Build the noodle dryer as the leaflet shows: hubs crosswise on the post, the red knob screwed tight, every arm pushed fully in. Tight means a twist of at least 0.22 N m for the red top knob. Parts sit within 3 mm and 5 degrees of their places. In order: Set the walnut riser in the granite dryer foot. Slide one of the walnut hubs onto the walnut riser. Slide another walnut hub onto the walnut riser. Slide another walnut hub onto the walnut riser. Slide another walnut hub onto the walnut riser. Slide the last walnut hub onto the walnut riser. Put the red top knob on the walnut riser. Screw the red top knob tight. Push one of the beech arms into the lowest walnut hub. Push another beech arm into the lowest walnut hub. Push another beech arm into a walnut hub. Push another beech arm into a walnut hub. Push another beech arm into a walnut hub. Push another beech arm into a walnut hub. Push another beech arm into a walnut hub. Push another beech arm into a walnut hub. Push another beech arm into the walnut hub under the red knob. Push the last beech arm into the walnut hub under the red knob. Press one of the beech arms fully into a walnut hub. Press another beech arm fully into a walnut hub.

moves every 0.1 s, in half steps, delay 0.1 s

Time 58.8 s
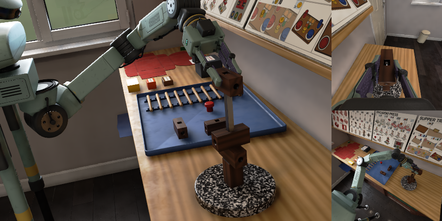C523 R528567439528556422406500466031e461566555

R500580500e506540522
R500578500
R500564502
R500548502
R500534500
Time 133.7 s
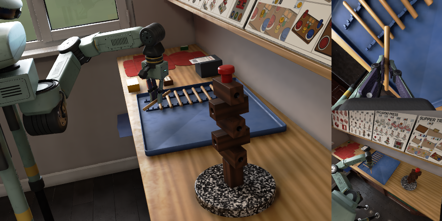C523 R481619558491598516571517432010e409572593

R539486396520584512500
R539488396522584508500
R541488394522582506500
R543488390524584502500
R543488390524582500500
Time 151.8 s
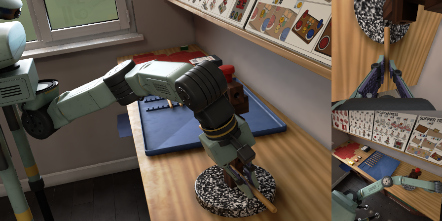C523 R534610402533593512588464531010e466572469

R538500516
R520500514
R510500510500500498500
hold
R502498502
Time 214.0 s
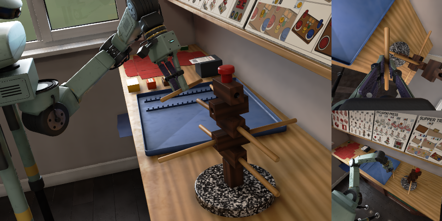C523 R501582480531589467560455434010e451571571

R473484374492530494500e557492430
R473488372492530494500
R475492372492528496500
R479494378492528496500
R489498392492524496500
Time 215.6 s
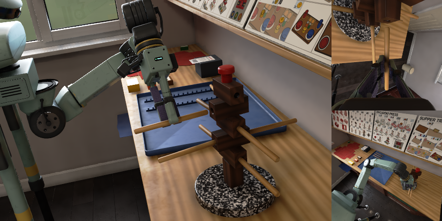C523 R496579428518583448528445422010e471569539

R512502504
R512500504
R512500504500500498500
R510500504
R510500504
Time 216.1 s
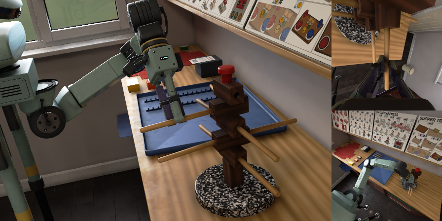C523 R499579429519583448527444422010e471569540

R512500504
R512502504
R510500504502500498500
R510500504
R510500504
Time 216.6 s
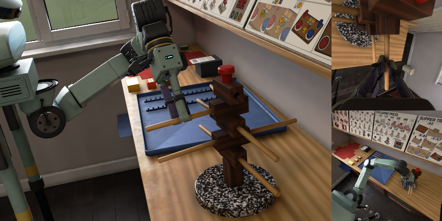C523 R502579430519583448527445421010e471570540

R512500504
R512500504
R510500504
R510500504500500498500
R510502504
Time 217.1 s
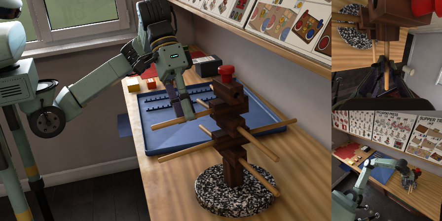C523 R505580431520583448527445421010e471570540

R506502502502500496500
hold
R502502500500498496500
hold
hold
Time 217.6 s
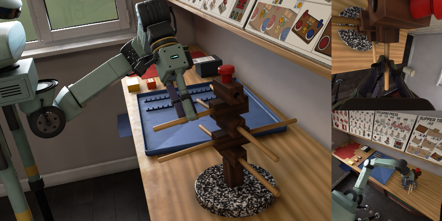C523 R505580431522583449525444421010e471570540

hold
R502500500
hold
R502500500500500500514
hold
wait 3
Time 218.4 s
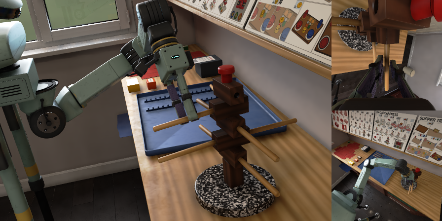C523 R505580431522583449526444421025e471570540

hold
hold
hold
R496488508
R492478516
R490476528
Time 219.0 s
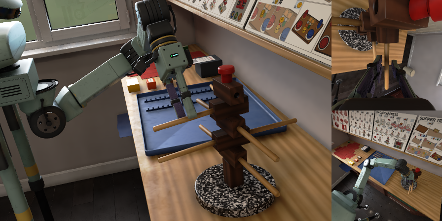C523 R504577433522583448525444421024e470569541

R488486540502498502500
R487496566502492504500
R487506592502488506500
R493518612502484508500
R499528620502482510500
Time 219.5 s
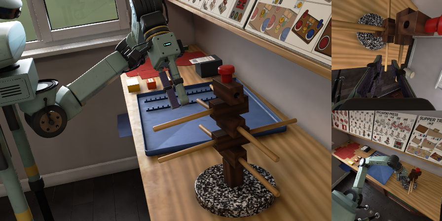C523 R501577453523584451534446423024e463572557

R503534624502480512500
R505536626502478512500
R509536622502478512500
R513540624502476512500
R515540622502474510500
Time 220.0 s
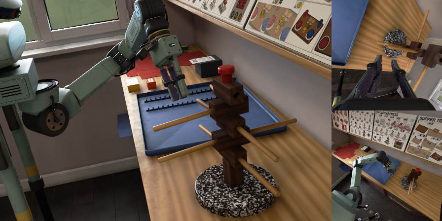C523 R502587486524587456554451432024e448582578

R517542622502472510500
R519542620502472510500
R523542620500474510500
R525542618500472508500
R525544616500472508500
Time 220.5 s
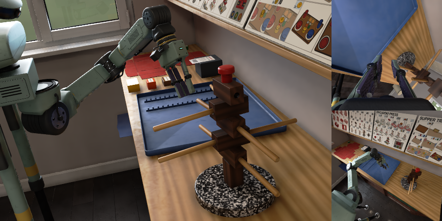C523 R508598519527589462574456449024e433592591

R527544618500470508500
R529544618498470508500
R529544616498470506500
R531546618500470506500
R533544616500470504500
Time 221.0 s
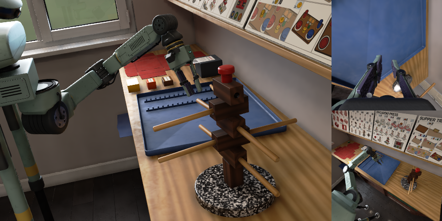C523 R515610551530590468588461472024e422600596

R535544614500470504500
R537540612500468506500
R541538616502466508500
R545536614506468512500
R549530608508470514500
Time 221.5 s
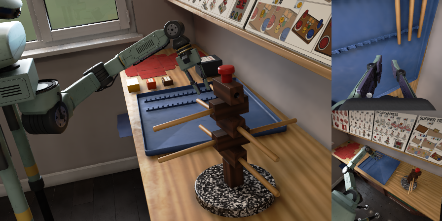C523 R525622583531592477595468499024e423600595

R549524590508474512500
R545520570508480510500
R536514542506488506500
R526508520504494502500
R514504506502498500500
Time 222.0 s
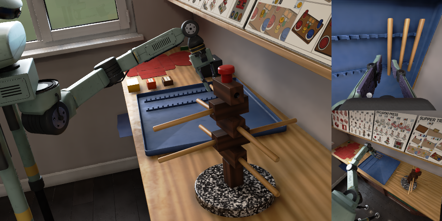C523 R535627599525596485596476513024e435596590

R508500502
R504500500
hold
hold
hold
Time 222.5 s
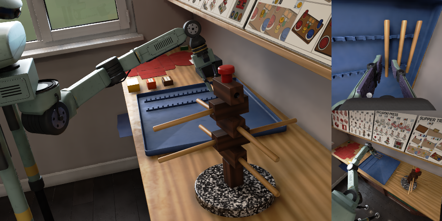C523 R536627599526596486596476513024e436595589

R502510498
R506522496
R506524496
R506520496
hold
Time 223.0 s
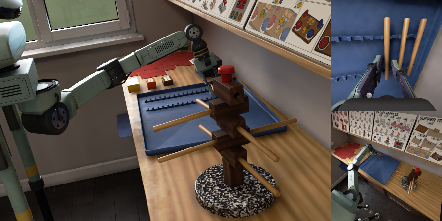C523 R537632599526596486596476513024e436598589

hold
R500500500500500500476
hold
hold
hold
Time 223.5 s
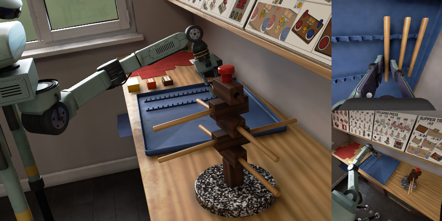C523 R537632599526596486596476513012e436598589

hold
hold
hold
hold
hold
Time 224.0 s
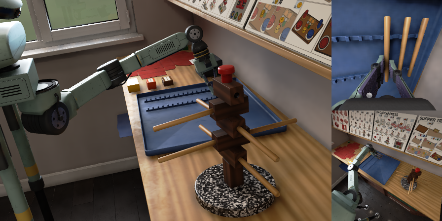C523 R537632599526596486596476513011e436598589

hold
R498488500
R494476498500498500500
R480470488500492498500
R466470474496482498500e458506522
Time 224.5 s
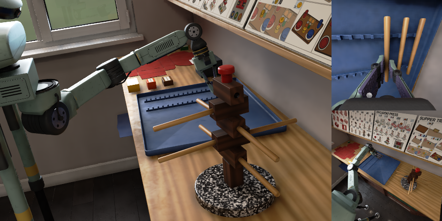C523 R535628597527595487596475515011e434596590

R454464450490466498500
R453456424484454502500
R461448400476446512500
R473444386468444518500
R485444376462444522500
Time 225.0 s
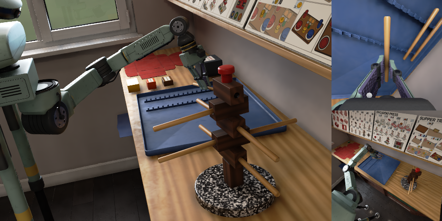C523 R525616575528594483581486557011e425594594

R493446374458446524500
R503446370454446524500
R511450370452446522500
R519454374452448518500
R525454370450450518500
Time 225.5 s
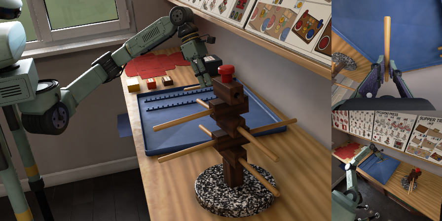C523 R527602541526587458541529586011e434591589

R531456370448454516500
R537460372448456514500
R543462372448460512500
R547466372448464510500e538530478
R551472376450472508500e544538472
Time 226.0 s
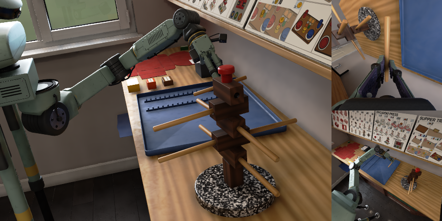C523 R537591507537565434503570571011e444594584

R557474374448476506500
R561476379450480504500
R563476381454484500500
R567476381458488498500
R563478387464492496500
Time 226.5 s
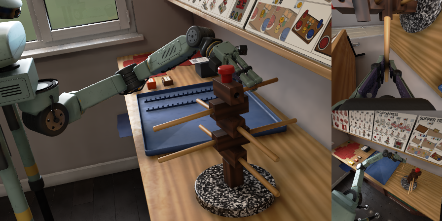C523 R554584475547535419492593535011e458602572

R555482394470496496500
R541486414480498496500
R523490438488498498500
R508494464494498498500
R502498484
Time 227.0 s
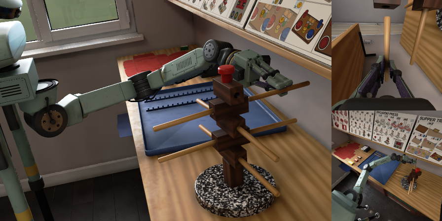C523 R563581454549520415493598519011e468604559

hold
hold
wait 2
R500500498e508526486
Re510542480
hold
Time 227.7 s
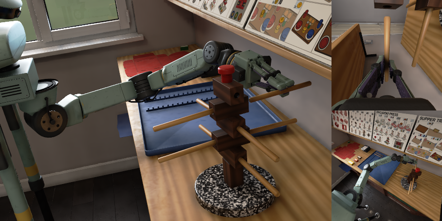C523 R563581453549519415493598519011e470609557

hold
hold
R498500500
R494500498
R490500498e500506500
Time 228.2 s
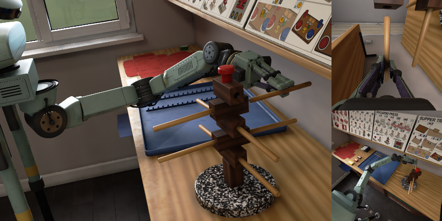C523 R562581453549519415493598518011e470610557

R490500496
R490500496
R488502496500500502500
R488500498
R490500496
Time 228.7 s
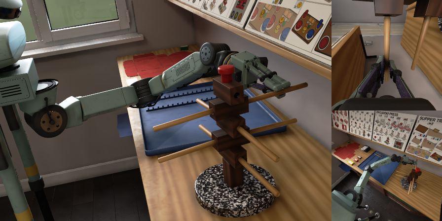C523 R559581452549520415493598518011e469610558

R490502496500502500500
R490502496
R490500496
R488500496500500502500
R488500496
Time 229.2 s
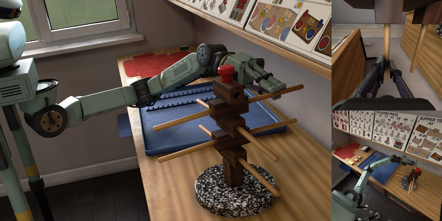C523 R557581451549520415493598518011e468610559

R488500496
R490500496
R490500498
R490500498
R490500496498500502500
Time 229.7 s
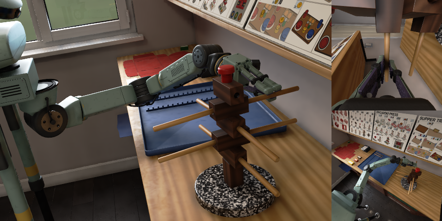C523 R554581450549520415492598518011e467610560

R492502498498500504500
R498504500498500504500
hold
R500500500500502502500
hold
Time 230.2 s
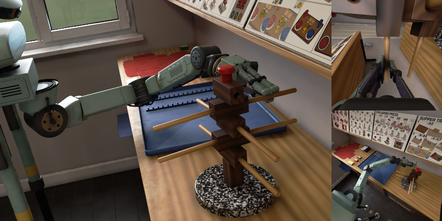C523 R553582450549520415489598517011e467610561

hold
R498500500500500500500
R498498500500500498500
R496498498502500496500
R496498498500500500500
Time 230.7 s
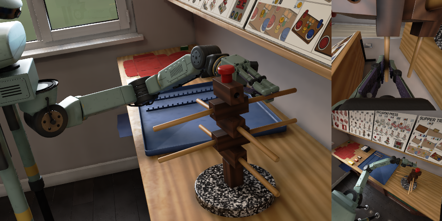C523 R553581450549520415490598517011e467610561

R496502498
hold
R496500498500502502500
hold
R496500498
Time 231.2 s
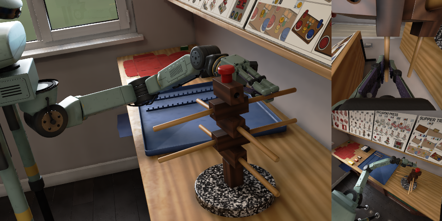C523 R553582450549520415489598517011e467610561

hold
R498500498
R500500498
hold
R500500500500500500513
hold
